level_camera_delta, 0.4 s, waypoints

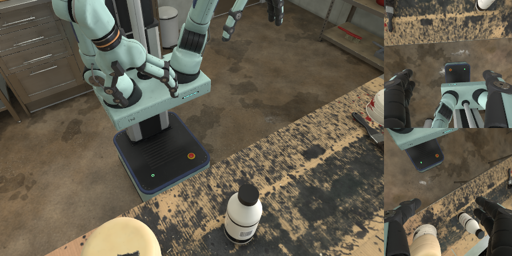R -126 485 554, 30 94 13, 95 -30 0, 123, tips 0 -73 177, 15 73 178, -15 73 178. L 170 412 767, 0 100 0, -85 0 -52, 152, tips 0 92 177, 15 -91 178, -15 -91 178. Camera 835, -1 75 67, 100 2 0

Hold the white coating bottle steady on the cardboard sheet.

R547571460525552469488t500509501i500492501m500492501 L500500500
